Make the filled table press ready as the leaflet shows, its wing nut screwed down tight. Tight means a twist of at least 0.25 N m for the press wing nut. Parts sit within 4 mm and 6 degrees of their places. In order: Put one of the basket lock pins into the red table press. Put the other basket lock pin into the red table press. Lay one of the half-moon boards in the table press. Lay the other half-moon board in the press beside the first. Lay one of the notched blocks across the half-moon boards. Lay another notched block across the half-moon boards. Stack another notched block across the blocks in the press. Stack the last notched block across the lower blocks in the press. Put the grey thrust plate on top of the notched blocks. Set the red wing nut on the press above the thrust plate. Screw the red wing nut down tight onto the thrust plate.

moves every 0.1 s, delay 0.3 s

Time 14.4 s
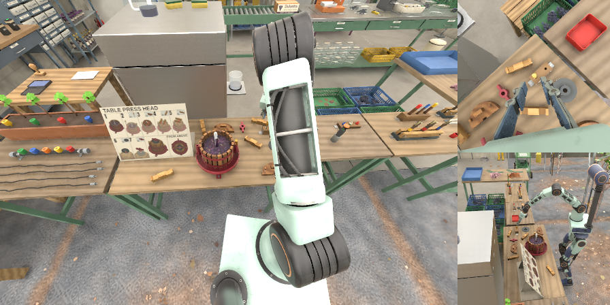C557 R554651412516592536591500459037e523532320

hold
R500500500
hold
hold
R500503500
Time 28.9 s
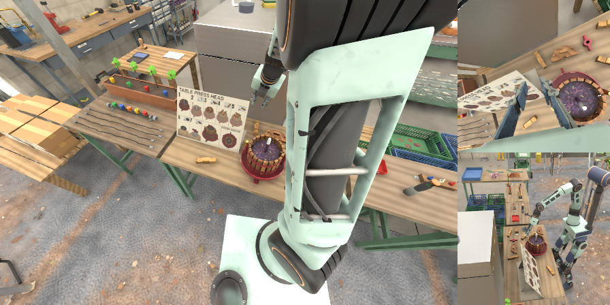C557 R532611390498590543589521459034e520507285

R542541517494499497506
R541544517494499497500
R539546517494499497500
R538551516494499497500
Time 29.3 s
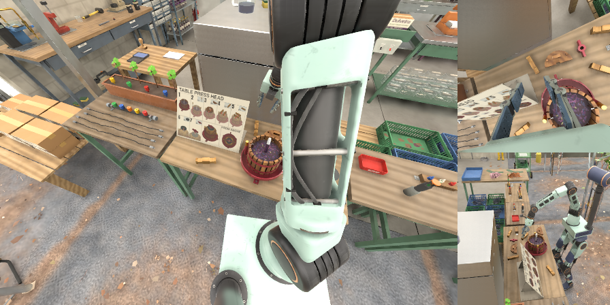C557 R547624397501594535590515459056e523516303

R533552514494499497500e512542540
R529554512495499497500
R525554510496499497500
R519551508497500498500
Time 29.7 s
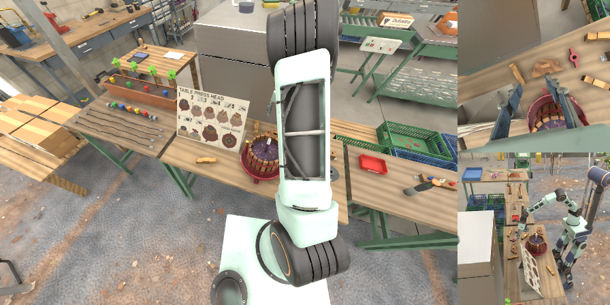C557 R561642403504596527591508459060e528527317

R513542506
R506526504
R503512501
R500503500
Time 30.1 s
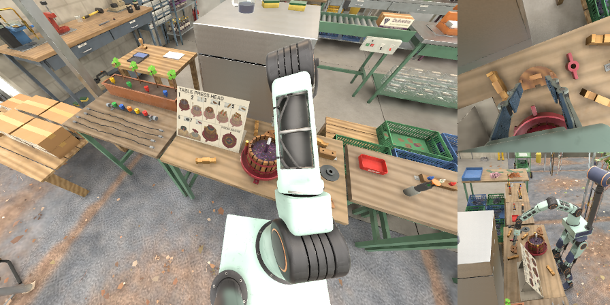C557 R572665408507598519591501460060e533546331

R500501500
hold
hold
hold
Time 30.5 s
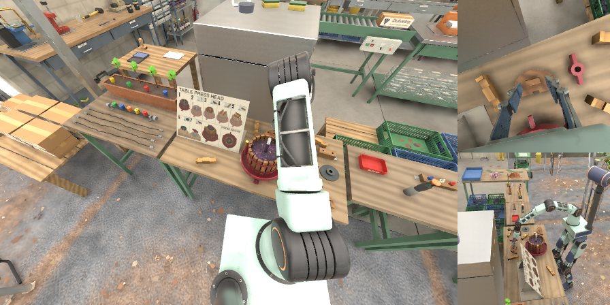C557 R574672409507598520591501459060e535551334

R499503501
R498508502
R498515504500499499500
R499518505
R500515503
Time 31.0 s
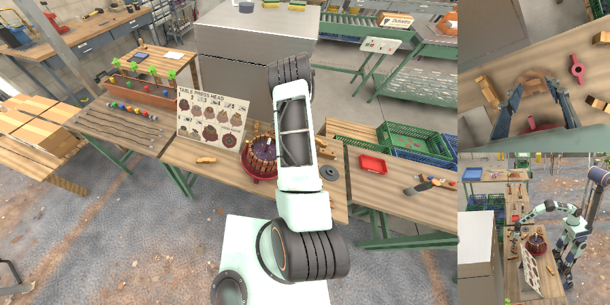C557 R574673409507598520591501459060e535551334

R501509501
R500504501501500500500
hold
R500500500
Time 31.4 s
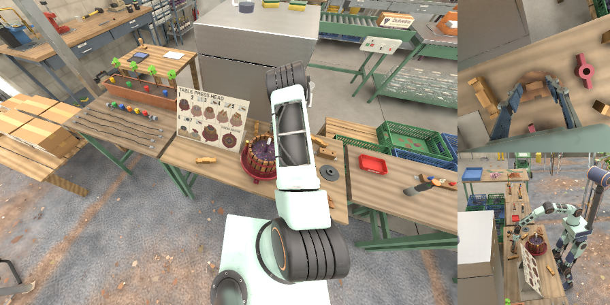C557 R574680411508598520592500460060e536557336

R500499500500500500460
R500500500500500500460
R500500500500500500460
R500500500500500500460
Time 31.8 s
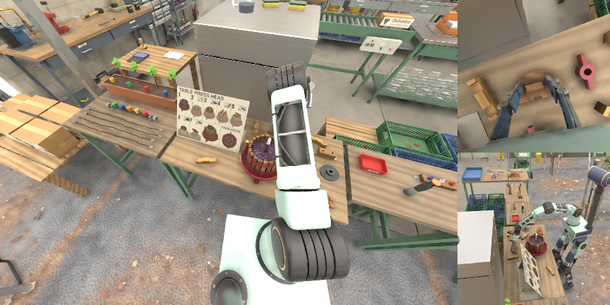C557 R574680411508598520592501460058e536557336

R500500500500500500490
R500500500500500500490
R500500500500500500490
hold
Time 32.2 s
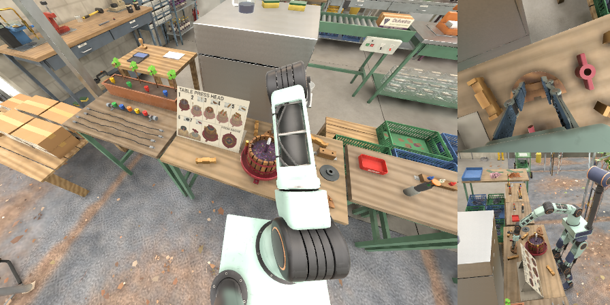C557 R574680411508598520592501460040e536557336

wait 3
R500498500
R500494500
R499484499
R499474498
R497461495500499500500e491475489
R495452492
